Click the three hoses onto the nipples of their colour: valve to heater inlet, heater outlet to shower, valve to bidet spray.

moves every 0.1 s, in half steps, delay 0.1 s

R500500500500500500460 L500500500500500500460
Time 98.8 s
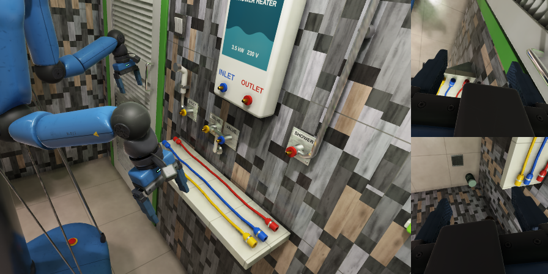C529 R496608369538592503559473576094e399574389 L428608555528596503560480578094e370575489

R501500502501504502460 L499500498500500500460
R504500503500510504460 L500500496501500502460
R508500507501518506460 L500502491503502505500
R511502510502526510463 L501504488503504507460
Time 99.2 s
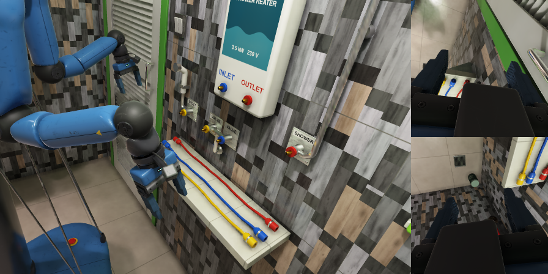C529 R497608370536593500566475571058e401574388 L427608554527596503560481577077e370575488

R513504514503532512500 L500504487505504506460
R513504514503534512500 L502504486505502506473
R511502515503536512500 L501504484503502507500
R510502515505536511500 L499504485503504507500
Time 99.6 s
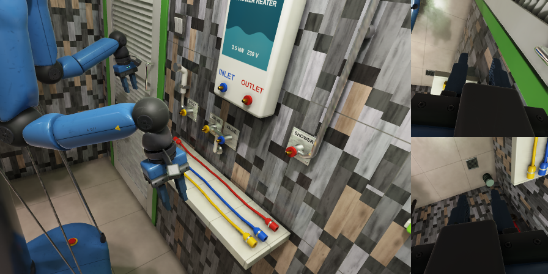C529 R499609373527596495583480551036e408575386 L428609551522597506563481575035e369575486

R510504515507536510500 L499504485505504506500
R510504515508536507500 L499504485505502506500
R509504514508536507500 L502504486505502506500
R507504514508536507500 L502504486503504507500
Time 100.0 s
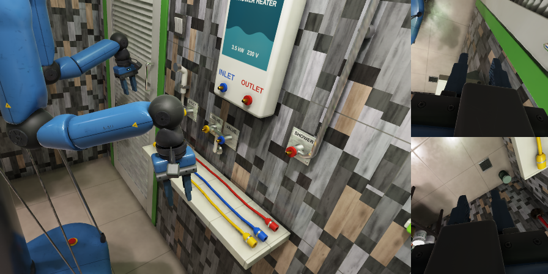C529 R502610376519598494595483525036e414575385 L428610548517598510566482573035e368575484

R505504515509536505500 L499504485503504507500
R506506517508536503500 L499504485505504506500
R504506518507536501500 L499504485505504506500
R501504517509536500500 L499504485505502506500
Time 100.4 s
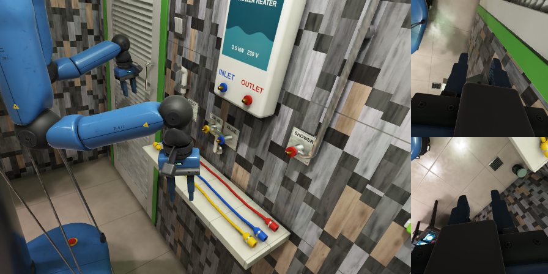C529 R503611380515599495599485497036e417575385 L428611544512599513569483570035e366575483

R501504515509534500500 L499504485505502506500
R501506515508534498500 L502504486505504506500
R502506514506530499500 L501504488503504507500
R501504511504522498500 L500504491
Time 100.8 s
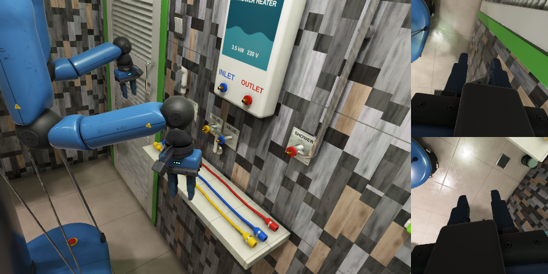C529 R503612383514599497595486472036e418575385 L428612541507598516571484568035e365575482

R500500504502512499500 L500502496501500502500
R499500503
hold
hold
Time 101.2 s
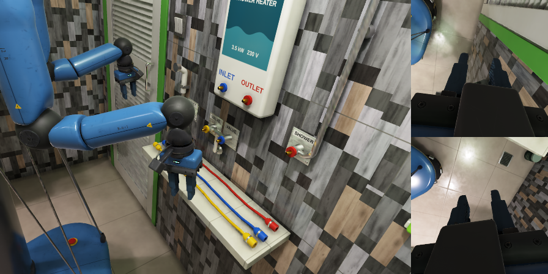C529 R503612384514599497593486466036e418575385 L428613541506598516571484568035e365575482

hold
B501496502
B503487506
R501500497 B506475512
B509463518
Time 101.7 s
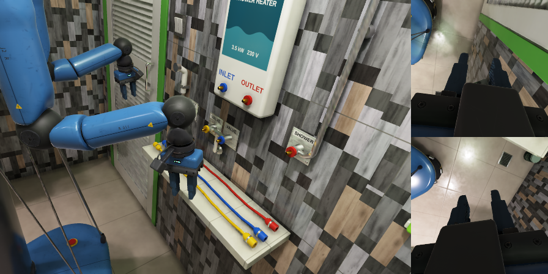C529 R505612383515599497593485468036e422575382 L428613540506599516571484569035e367575478

L506496490 B512453523
B514445527
B515441529
B516440530
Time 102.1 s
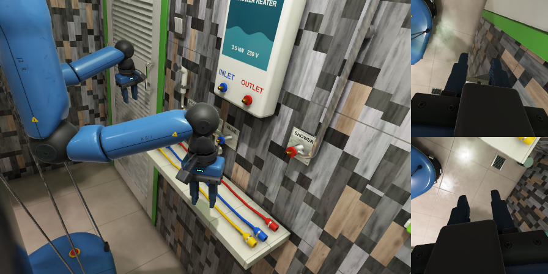C529 R523612375515599498596486475036e440575367 L434613525505598517565484574035e378575459

B515443529
B514447527
B512453524
B510461520
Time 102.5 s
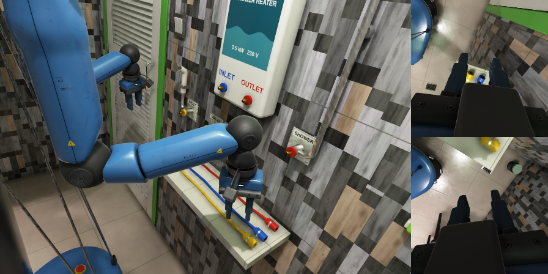C529 R543613368514599500598486483036e460575354 L442613510503598517559484579035e391575440

B507472514
B504484508
hold
hold
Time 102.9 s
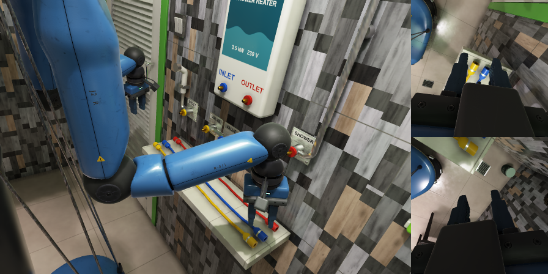C529 R553613366514599501598486487036e468575350 L447612504502598518556484582035e396575434

hold
hold
hold
hold
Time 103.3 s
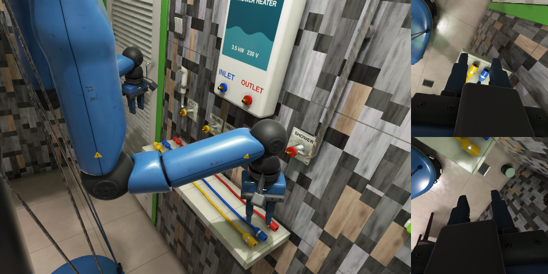C529 R551612367515599500598485487036e467575351 L445613505503598517556484582035e396575434

R504502500503506501496 L505498497501500502496 B500500500
R501498506504514500500 L505498497502502504500
R499496512504524500500 L508500498503502505500
R502496514507532501500 L514500496503502505500
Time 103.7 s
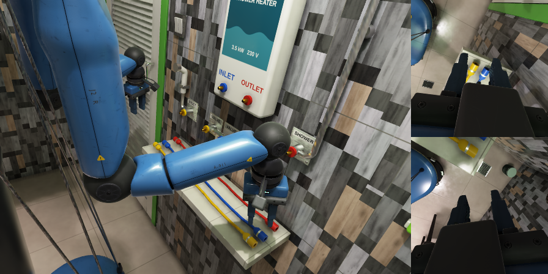C529 R552612368514599501597486479036e468575351 L447612504501598518557484581035e396575435

R506498513510534502500 L519498493503504507500
R507500510511536499500 L520496491503504507500
R508500512511536499500 L520498491505504506500
R506500513511536499500 L517498494505504506500
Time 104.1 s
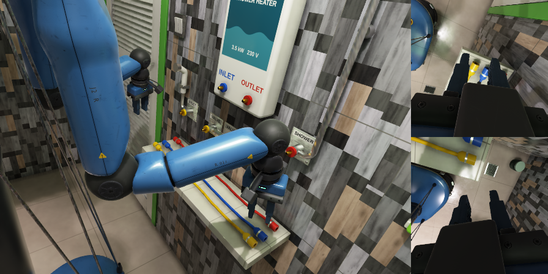C529 R553612371515599504588489453032e469574351 L450612503496598521559485579031e397575437

R504500514510536498500 L517500494503504507500
R502500514509536496500 L517502494503504507500
R504500514509536496500 L517502494503504507500
R505502511509536496500 L517502494505504506500
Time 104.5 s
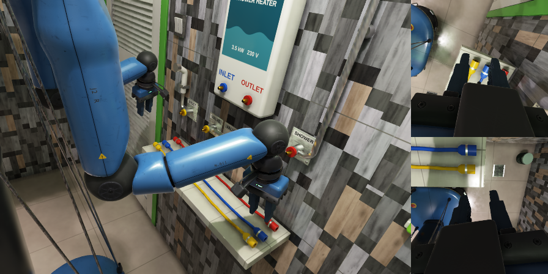C529 R554612374518598507571492430032e468575351 L454612502491597524563486577031e400575438

R507504510511536495500 L518502491505504506500
R505506511510538493500 L518504491503504507500
R503506512508538494500 L517504494504504509500
R503506512506536495500 L517506494505504506500
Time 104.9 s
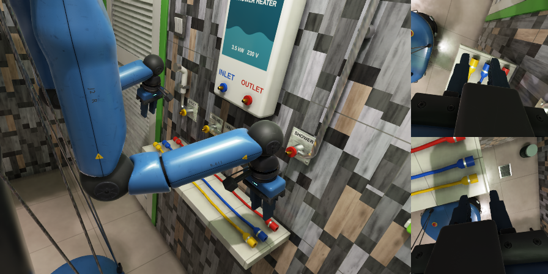C529 R555613376525597508548495413032e465575351 L458613500487595528566487574031e402575440

R506508513507536492500 L517508494505504506500
R506510513506536490500 L516508492505504506500
R503510512506536493500 L518508491505504506500
R502510510506536493500 L519510493505504506500
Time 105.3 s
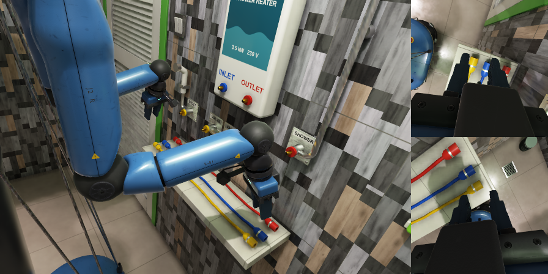C529 R556615379532595505522497403032e463575350 L462615499483593532569488572031e404574440

R504512509505536491500 L517512494505504506500
R503512512504536489500 L517512494505504506500
R504512514504536489500 L517514494503504507500
R503514512504536489500 L517514494503504507500
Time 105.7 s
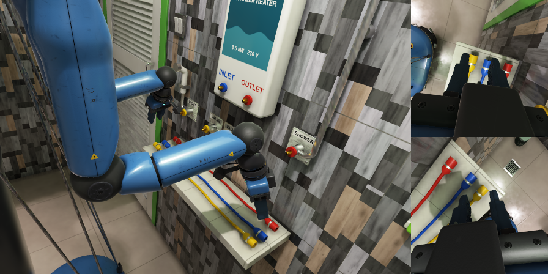C529 R557618381539592498494500400032e462575350 L466618497479591537571489569031e407574441

R502516510502536490500 L519514493505504506500
R502516510502538490500 L518516491504504505500
R505518511502538490500 L516518492504504505500
R503518512500536491500 L517518494505504506500
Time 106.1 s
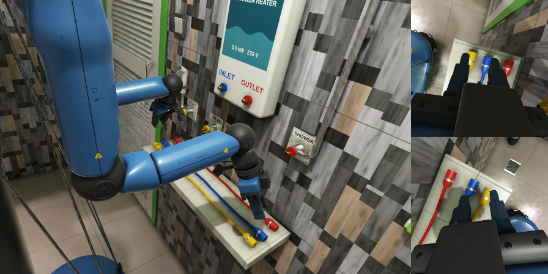C529 R558622384544589488467503406032e464575351 L470621496476588540574490567031e411574442

R502518513500536491500 L517518494505504506500
R503520512499536489500 L517520494505504506500
R503524512498536490500 L520524495507504506500
R503528512496536491500 L521526497507504506500
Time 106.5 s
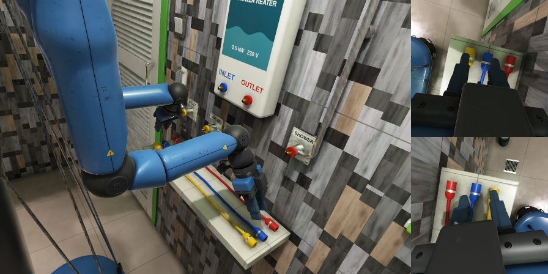C529 R559626386545586475443506418032e468574355 L474626495472585545576491564031e415573442

R507536514498536492500 L522536496504504505500
R510544517498532492500 L524544500504502505500
R511542515497524495500 L520542504504502503500
R510534511498514496500 L515532504501502502500
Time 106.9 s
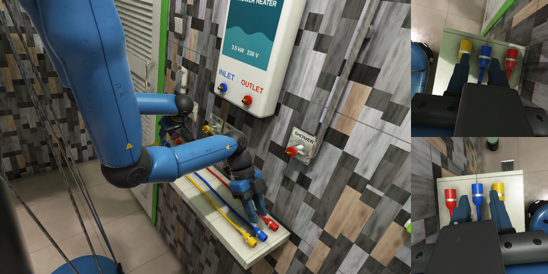C529 R560635389542582462424509435032e476573362 L479634494470582549578491562031e421571443

R505518506 L507518501
hold
hold
hold
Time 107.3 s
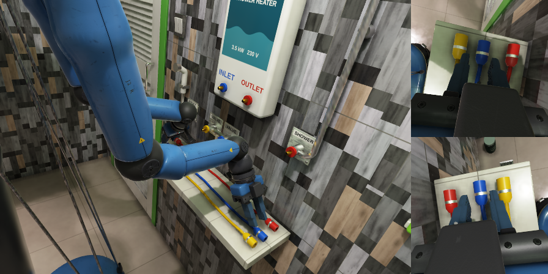C529 R562638391542581459422509438032e478572364 L480638495470581550578492561031e423571444

L500500500
hold
R505508497500502500500 L499510512
R514520491501504502500 L497524530500502500500
